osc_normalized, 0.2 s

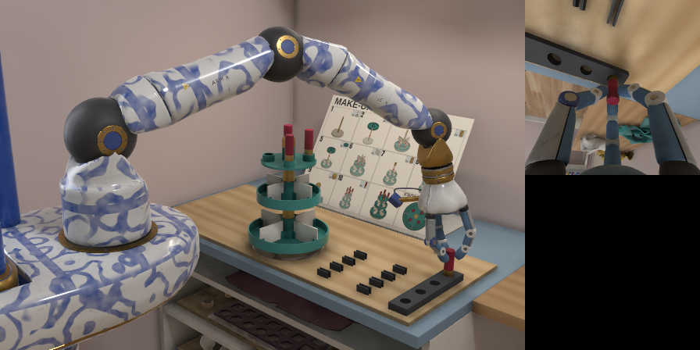R 664 -229 73, 11 -18 -98, 99 1 11, 17, tips 0 -16 147, 15 9 146, -14 8 147. Camera -367 -973 626, 58 76 -31, 79 -61 0

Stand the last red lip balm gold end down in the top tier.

[0.001, 0.000, 0.030, 0.000, 0.000, 0.000, 0.99, 0.000, 0.018, -0.006, -0.020, -0.013, -0.009, 0.022, -0.011, -0.012]
